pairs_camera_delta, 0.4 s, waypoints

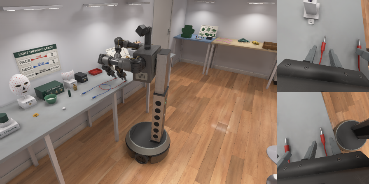R -169 -148 2023, 26 61 74, 78 32 -54, 42. L -298 -189 2095, 37 51 77, 74 34 -58, 42. Base. Camera 909, 1 -87 -49

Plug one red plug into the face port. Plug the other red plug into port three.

R: position x=+7 y=+14 z=+17 rotation rx=-0.1 ry=-0.1 rz=+0.0 | L: position x=+10 y=+12 z=+18 rotation rx=+0.0 ry=+0.0 rz=+0.1
